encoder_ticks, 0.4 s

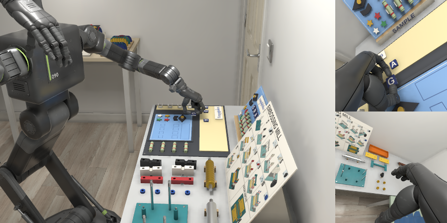R joints 115 58 -54 82 -101 114 -161, 425 -407 549, -1 0 -100, 100 0 -1, 96, tips 15 -12 123, 21 106 124, 4 106 125, -13 107 122, -28 104 102. L joints 11 56 -20 105 26 -66 52, 459 409 28, 3 1 -100, -93 -37 -3, 10, tips 17 -29 107, 18 -63 109, 7 -45 63, -10 -43 56, -22 -42 51. Torso joints 349. Base. Camera 1080 -1048 818, -42 80 -44, 89 45 -2
3351,2712,1438,2979,899,3346,214,96,15,-12,123,21,106,124,4,106,125,-13,107,122,-28,104,102,2176,2680,1819,3246,2346,1293,2635,10,17,-29,107,18,-63,109,7,-45,63,-10,-43,56,-22,-42,51,349,0,0,2048

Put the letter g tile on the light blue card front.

3352,2712,1438,2979,899,3346,215,96,15,-12,123,21,106,124,4,106,125,-13,107,122,-28,104,102,2118,2636,1790,3377,2253,1196,2727,0,18,-40,102,20,-50,102,7,-45,62,-10,-43,55,-22,-42,51,349,0,0,2048
